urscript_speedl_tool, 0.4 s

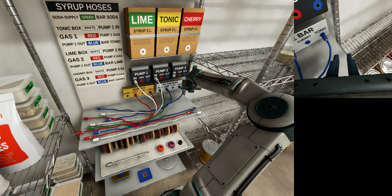R 286 410 715, 22 69 69, 97 -7 -24, 18. Base. Head -23 34. Camera 531, 0 56 83, 100 0 0

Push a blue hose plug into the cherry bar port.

speedl(in_tool([-0.049, 0.042, -0.052, -0.46, -0.03, 0.58]), a=5)
rq_move(214)
set_base([0.000, 0.000, 0.000])
set_head([0.00, 0.00])
